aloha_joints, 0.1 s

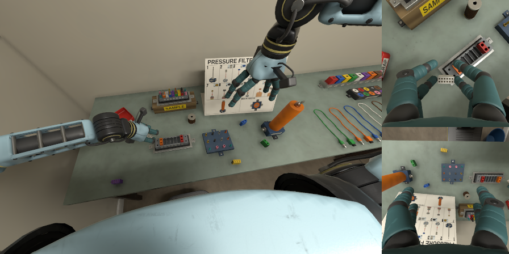R joints -15 127 31 123 -54 81 135, 372 -250 330, 0 0 -100, 0 100 0, 112, tips 19 -66 131, 19 66 131, -19 66 131, -19 -66 131. L joints 81 58 -103 129 -126 54 -50, 428 112 115, 36 -30 -88, -65 -76 0, 27, tips 19 22 131, 19 -22 131, -19 -24 132, -19 24 132. Torso joints 792. Base. Head -11 58. Camera 120 -13 617, 52 -10 -85, -19 -98 0
[1.409, 1.011, -1.797, 2.244, -2.194, 0.949, -0.865, 0.24, 0.019, 0.022, 0.131, 0.019, -0.022, 0.131, -0.019, -0.024, 0.132, -0.019, 0.024, 0.132, -0.263, 2.209, 0.546, 2.145, -0.942, 1.409, 2.354, 1.00, 0.019, -0.066, 0.131, 0.019, 0.066, 0.131, -0.019, 0.066, 0.131, -0.019, -0.066, 0.131, 0.792, 0.000, 0.000, 0.000, -0.190, 1.016]

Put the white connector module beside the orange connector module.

[1.448, 0.956, -1.816, 2.145, -1.901, 0.824, -1.422, 0.25, 0.019, 0.022, 0.131, 0.019, -0.022, 0.131, -0.019, -0.012, 0.128, -0.019, 0.012, 0.128, -0.263, 2.209, 0.546, 2.145, -0.942, 1.409, 2.354, 1.00, 0.019, -0.066, 0.131, 0.019, 0.066, 0.131, -0.019, 0.066, 0.131, -0.019, -0.066, 0.131, 0.792, 0.000, 0.000, 0.000, -0.190, 1.016]
